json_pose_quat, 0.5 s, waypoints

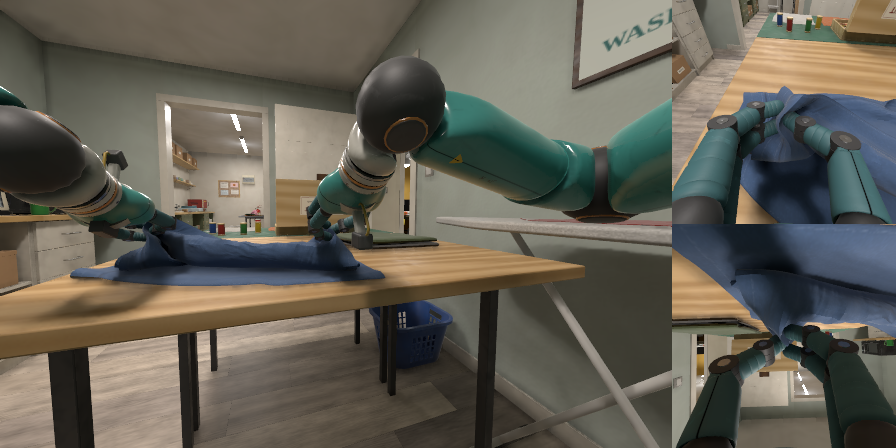R 547 -137 78, 86 0 -51, -1 100 -1, 0, tips 0 -6 143, 12 7 145, -12 5 144. L 662 172 74, 93 0 -37, 0 -100 0, 0, tips 0 6 142, 12 -8 144, -12 -9 145. Base. Camera 175 -27 110, 95 -30 -6, -30 -95 0
{"right": {"position": [0.547, -0.137, 0.078], "rotation": [0.496, -0.004, 0.868, -0.002], "gripper": 0.000, "thumb": [0.000, -0.006, 0.143], "index": [0.012, 0.007, 0.145], "middle": [-0.012, 0.005, 0.144]}, "left": {"position": [0.662, 0.172, 0.074], "rotation": [0.001, 0.828, 0.003, 0.560], "gripper": 0.000, "thumb": [0.000, 0.006, 0.142], "index": [0.012, -0.008, 0.144], "middle": [-0.012, -0.009, 0.145]}, "base": [0.000, 0.000, 0.000]}

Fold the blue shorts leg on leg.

{"right": {"position": [0.567, -0.137, 0.099], "rotation": [0.493, -0.004, 0.870, 0.000], "thumb": [0.000, 0.015, 0.130], "index": [0.012, -0.011, 0.136], "middle": [-0.012, -0.010, 0.136]}, "left": {"position": [0.673, 0.172, 0.085], "rotation": [0.000, 0.831, 0.002, 0.557], "thumb": [0.000, -0.014, 0.130], "index": [0.012, 0.009, 0.136], "middle": [-0.012, 0.009, 0.136]}}
